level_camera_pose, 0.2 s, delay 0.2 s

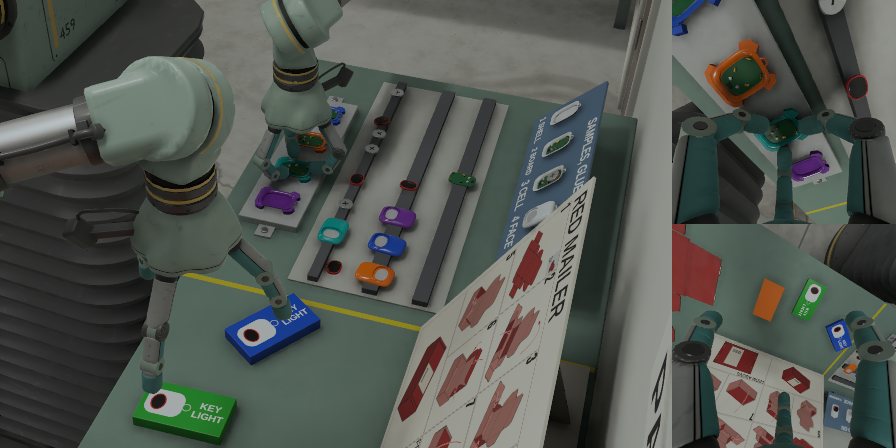R -119 726 687, 0 100 0, 36 0 93, 142, tips 0 -82 147, 71 41 147, -71 41 147. L -37 940 1178, 0 100 0, 96 0 -29, 37, tips 0 26 132, 24 -13 133, -23 -12 132. Camera 946, 1 66 75, 100 -2 0
R470682422500600500536500593142t500500500i500500500m500500500 L491735544500600500596500471037t500500500i500500500m500500500

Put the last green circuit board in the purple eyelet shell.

R470681422500600500536500593142 L494731544500600500595500470037
